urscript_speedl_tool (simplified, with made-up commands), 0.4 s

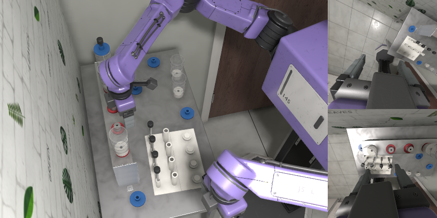R -119 938 573, 0 100 0, -38 0 93, 70. L 124 836 256, 0 100 0, -44 0 90, 94. Base. Camera 2020, 0 85 53, 100 0 0

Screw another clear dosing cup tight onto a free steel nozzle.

right: speedl(in_tool([-0.154, 0.152, 0.075, -0.01, -0.01, 0.06]), a=5)
right: rq_move(66)
left: speedl(in_tool([0.000, 0.000, 0.000, 0.00, 0.00, 0.00]), a=5)
left: rq_move(0)
set_base([0.000, 0.000, 0.000])
